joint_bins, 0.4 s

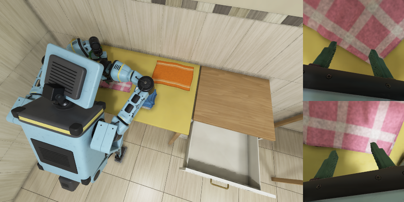R joints 137 25 -91 109 -85 90 58, 472 -63 900, 12 0 -99, 44 -90 5, 71. L joints 131 14 -89 65 100 -99 -102, 602 86 897, -11 0 -99, -44 90 5, 71. Torso joints 297. Base. Camera -12 -512 1787, 41 12 -90, 27 -96 -1

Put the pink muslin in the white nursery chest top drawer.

129 102 121 122 119 120 201 195 122 91 128 74 127 124 59 194 128 128 128 128
